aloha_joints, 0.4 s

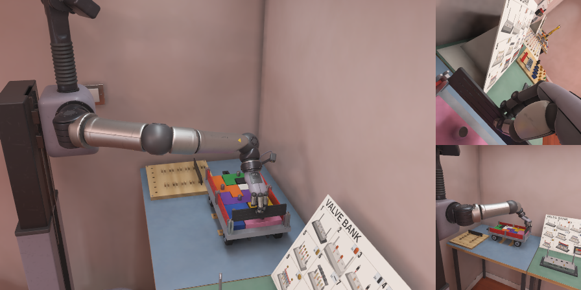R joints 96 39 65 61 -112 -90 114, 595 -353 147, 0 -4 -100, 0 -100 4, 0, tips 13 32 104, 20 44 105, 5 45 104, -8 36 47. Torso joints 820. Base. Camera 232 -1395 873, 20 88 -42, 98 -22 1
[1.683, 0.674, 1.136, 1.061, -1.956, -1.565, 1.995, 0.00, 0.013, 0.032, 0.104, 0.020, 0.044, 0.105, 0.005, 0.045, 0.104, -0.008, 0.036, 0.047, 0.820, 0.000, 0.000, 0.000]

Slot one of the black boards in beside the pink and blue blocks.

[1.643, 0.655, 1.128, 1.024, -1.945, -1.532, 2.006, 0.00, 0.015, 0.042, 0.101, 0.018, 0.038, 0.102, 0.005, 0.040, 0.102, -0.008, 0.036, 0.047, 0.820, 0.000, 0.000, 0.000]
